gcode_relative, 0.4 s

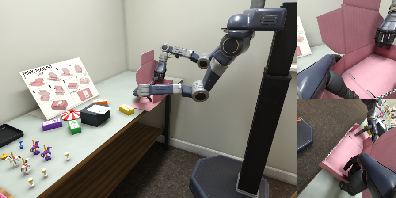R 588 -133 853, 9 -22 -97, -9 97 -22, 18, tips 15 23 124, 21 71 125, 5 40 106, -12 71 121, -27 74 109. L 598 114 811, 3 -64 -77, -91 29 -28, 96, tips 17 9 124, 21 -112 120, 4 -99 125, -12 -103 122, -27 -100 105. Base. Camera -23 1152 1324, 45 -79 -41, -87 -49 -2

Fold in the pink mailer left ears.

T1 G91 G1 X0.3 Y-1.9 Z-18.6 A4.4 B2.4 C-1.9 S28.0
T1 M100 (thumb) 0.6 6.5 -0.5
T1 M100 (index) 0.4 -2.7 -0.2
T1 M100 (middle) 1.1 -27.5 -0.2
T1 M100 (ring) 0.0 -3.8 0.0
T1 M100 (little) -0.1 -4.3 0.0
T2 G91 G1 X-0.4 Y0.4 Z0.3 A0.0 B0.0 C0.0 S95.7
T2 M100 (thumb) 0.2 3.6 -0.8
T2 M100 (little) 0.1 0.9 0.2
M100 (base) -0.1 0.1 0.0
